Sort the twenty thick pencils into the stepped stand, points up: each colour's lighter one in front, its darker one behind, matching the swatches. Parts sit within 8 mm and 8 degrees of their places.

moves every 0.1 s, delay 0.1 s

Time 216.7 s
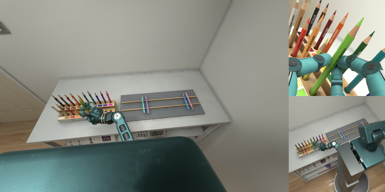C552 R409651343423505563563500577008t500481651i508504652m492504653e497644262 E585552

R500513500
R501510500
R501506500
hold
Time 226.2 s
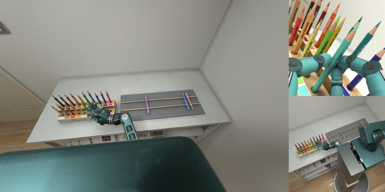C552 R418654343422501563563499578008t500481652i508504652m492504652e501646261 E585552

R500511500
R501506500
hold
hold
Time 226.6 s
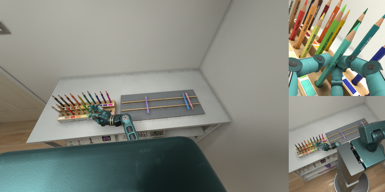C552 R418658344422501563563499578008t500481652i508504652m492504652e500646261 E585552

hold
Rt500490500i499499502m501500501
Rt500485499
Rt500485499i498499502m501499502
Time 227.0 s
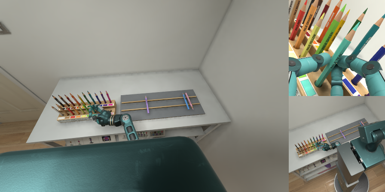C552 R418658344422501563563499578011t500477652i508504653m492504652e500646261 E585552

Rt500495500i499499500m501500500
Rt500504501i500500499
Rt500508501i500500498
Rt500506501
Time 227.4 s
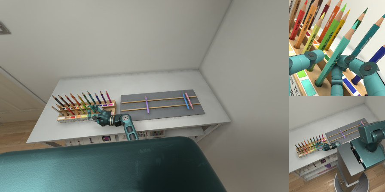C552 R418658344422501563563499578015t500470652i508504654m492504653e500646261 E585552

hold
hold
hold
R506499496
R513498492
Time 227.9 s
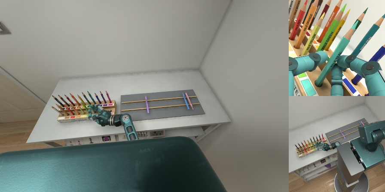C552 R418658344422501563563499578013t500474652i508505653m493504653e500646261 E585552

R522494491498499499500
R529491493495498497500
R537490506489496491500
R542492520483495484500
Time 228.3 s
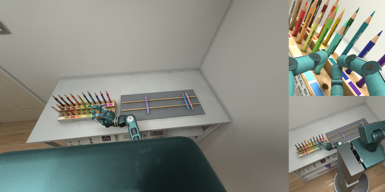C552 R429655340421508561561502579013t500474653i508505653m493504653e506648258 E585552

R546498527478496479500
R549503528475498476500
R549506526474502475500
R548507524474507475500
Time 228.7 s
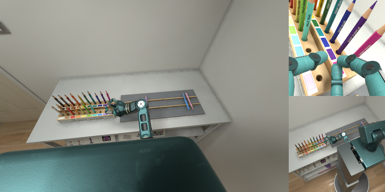C552 R450656351428551547559510580013t500474653i508505653m493504653e510640275 E585552

R545507522475512476500
R543506520477516477500
R541506519478520478500
R539506517480522480500
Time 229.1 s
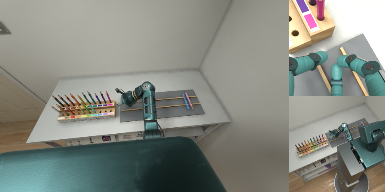C552 R471660360460586532578513562013t500474652i508505653m493504653e511628290 E585552

R538506515481523480500
R536506513483525481500
R533506511486525482500
R530506508488522484500
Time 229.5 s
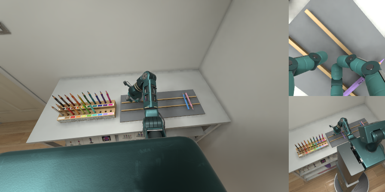C552 R487663365492598516595502532013t500474652i508505653m493504653e511620297 E585552

R522504505492517488500
R514503503496511492500
R506502501499505496500
R501500501
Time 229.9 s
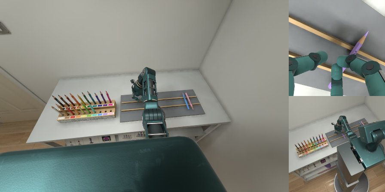C552 R498666367514599501599486506013t500474652i508505653m493504653e511613302 E585552

hold
hold
hold
B506500500
B515500500
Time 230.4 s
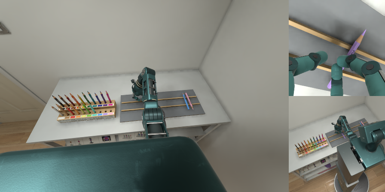C552 R498666368514599501599486506013t500474652i508505653m493504653e511613302 E585552

B526500500
B536500500
B545500500
B553500500
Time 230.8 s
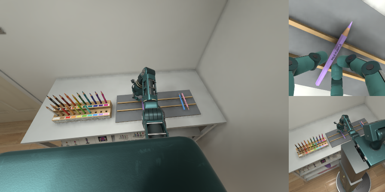C552 R498666368514599501599486506013t500474652i508505653m493504653e514613302 E585552

B559500499
B562500499
B565500500
B566500500
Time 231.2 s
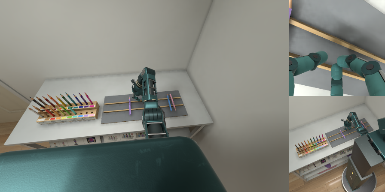C552 R498666368514599501599486506013t500474652i508505653m493504653e511613302 E585552

B564500499
B560500499
B556500500
B549500500
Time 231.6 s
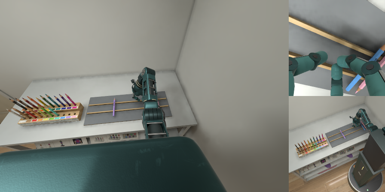C552 R498666367514599501599486506013t500474652i508505653m493504653e513613302 E585552

B541500500
B532500499
B522500500
B511500500
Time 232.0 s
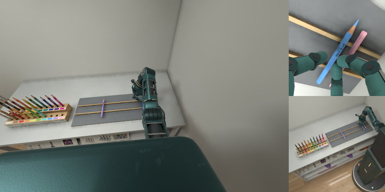C552 R497666367514599501599486506013t500474652i508505653m493504653e511613302 E585552

hold
hold
hold
hold
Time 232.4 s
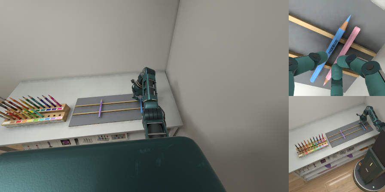C552 R498666368514599501599486506013t500474652i508505653m493504653e511613302 E585552

hold
hold
hold
hold
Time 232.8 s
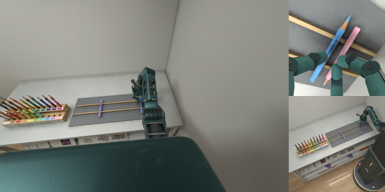C552 R498666368514599501599486506013t500474652i508505653m493504653e510613302 E585552

R498503501
R497506501499499500500
R498507501
R499508501
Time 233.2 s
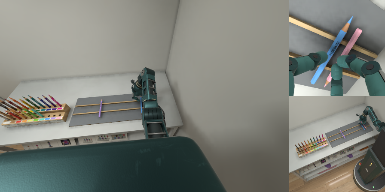C552 R497667368514599501599486507013t500474652i508505653m493504653e510612303 E585552

R501511500
R502513500
R502511500
R501508500
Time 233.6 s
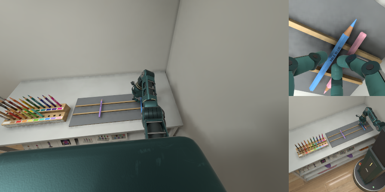C552 R497673368514599501599486507013t500474652i508505653m493504653e510612303 E585552

R501505500
R501503500
R500501500
hold
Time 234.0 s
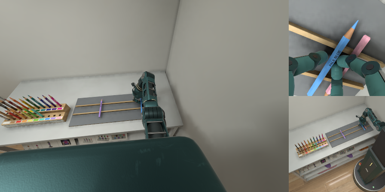C552 R498675368514599501599486507013t500474652i508505653m493504653e511612303 E585552

hold
R500500500t500506500
hold
hold
Rt500504500m500500499
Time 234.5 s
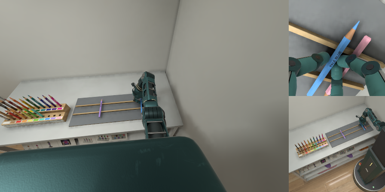C552 R498675368514599501599486507010t500478653i508505653m492504653e510612303 E585552

Rt500506499i498499500
Rt500506498i498499499m501499498
Rt500506497i497498499m502499498
Ri496498498m503498498
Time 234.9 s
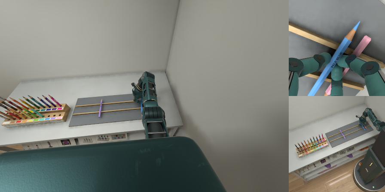C552 R498675368514599501599486507009t500481653i508505653m492505652e510612303 E585552

Rt500505496
hold
hold
hold
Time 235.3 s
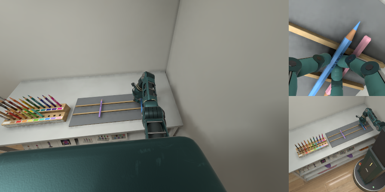C552 R498675368514599501599486507008t500481651i508504653m492505652e510612303 E585552

R499492500
R497484500
R488478501502498503500
R477476501503494507500
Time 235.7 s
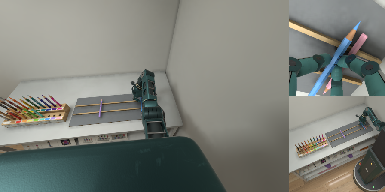C552 R495668369512599502599488508008t500481651i508504653m492505652e510612303 E585552

R460480502506489512500
R445486502509484517500
R438489500511482520500
R437489498513482521500
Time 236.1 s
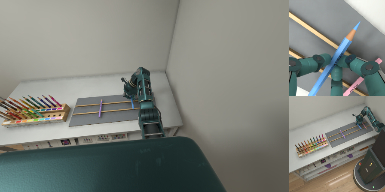C552 R473661369487598515595508529008t500481651i508504653m492505652e505614301 E585552

R437489495515482522500
R438488491518482523500
R439488488521483524500
R441488484522485525500
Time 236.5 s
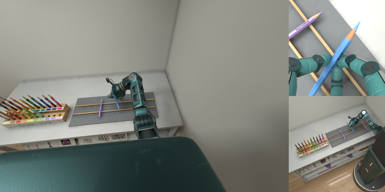C552 R447656367454584529580525555008t500481651i508504653m492505652e501619297 E585552

R443488480524487525500
R446488478526489524500
R449487475528491523500
R452487473529493521500
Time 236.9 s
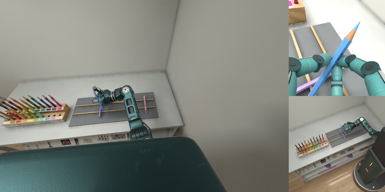C552 R421650359423548543558524578008t500481651i508504653m492505652e497629286 E585552

R457488471528496519500
R464488472526499516500
R476491479519500511500
R486495486512500507500
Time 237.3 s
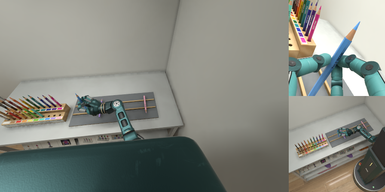C552 R403643346414505550550504586008t500481651i508504653m492505652e492637274 E585552

R494498493506500503500
hold
R500499500
hold
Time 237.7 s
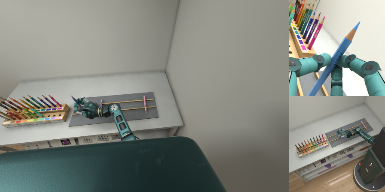C552 R401642344414500551551500586008t500481651i508504653m492505652e491638272 E585552

hold
hold
B497500500
B487500501
B474500502
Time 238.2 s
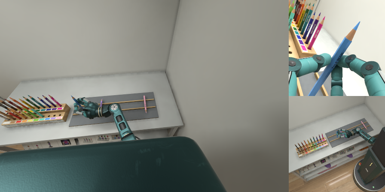C552 R401642344414500550550501586008t500481651i508504653m492505652e489638272 E585552

B461500502
B450500503
B443500503
B440500504
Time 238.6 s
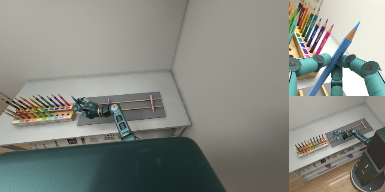C552 R401642344414500550550500586008t500481651i508504653m492505652e488638272 E585552

B440500504
B444500504
B450500503
B460500503
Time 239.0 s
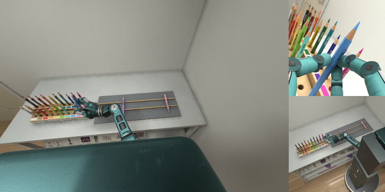C552 R401642344414500550550500586008t500481651i508504653m492505652e489638272 E585552

B472500502
B486500501
hold
hold
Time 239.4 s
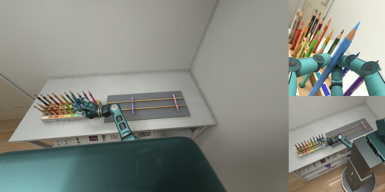C552 R401642344414500551551500586008t500481651i508504653m492505652e492638273 E585552

hold
hold
hold
hold
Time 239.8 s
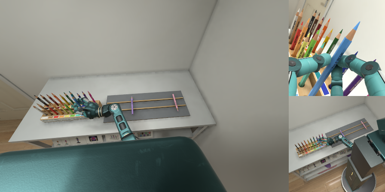C552 R401642344414500550550500586008t500481651i508504653m492505652e491638273 E585552

hold
R499502500
R496505499
R496507499
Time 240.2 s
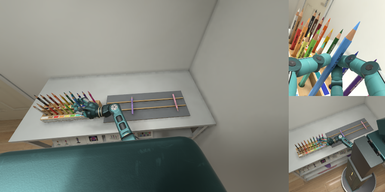C552 R400643344414500550550500586008t500481651i508504653m492505652e490637273 E585552

R498507499
hold
R500501500
hold
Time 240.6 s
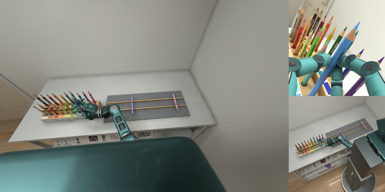C552 R400645344414500550550500586008t500481651i508504653m492505652e490637273 E585552

hold
R499501501501500501500
R498503502502500502500
R498504501
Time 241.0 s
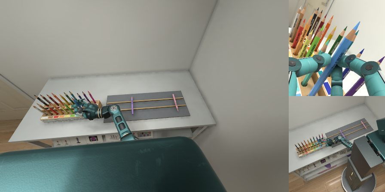C552 R399645344414499550550500586008t500481651i508504653m492505652e490637274 E585552

R498505501
R499506500
R500507500
R500508500
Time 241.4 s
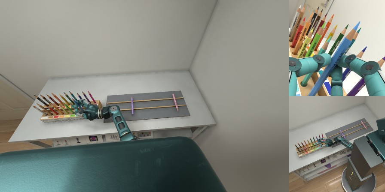C552 R399647345414498550550500586008t500481651i508504653m492505652e489636274 E585552

R500510500
R500513500
R500514500
R500512500
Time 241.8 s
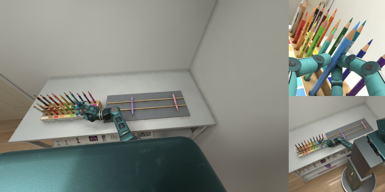C552 R399653345414498550550500586008t500481651i508504653m492505652e488634276 E585552

R500510499
R500506499
hold
hold
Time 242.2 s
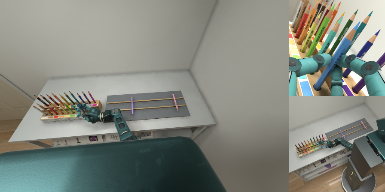C552 R399656344414498551551500586008t500481651i508504653m492505652e488633277 E585552

Rt500495500i499500499m501500501
Rt500492500m501499501
Rt500489500m502499501
Rt500495500m501499500
Rt500500501
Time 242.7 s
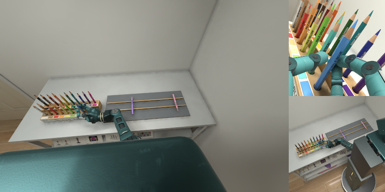C552 R399657344414498550550500586014t500472651i507504652m493504654e488633277 E585552

Rt500503501m500500499
Rt500503501
hold
hold
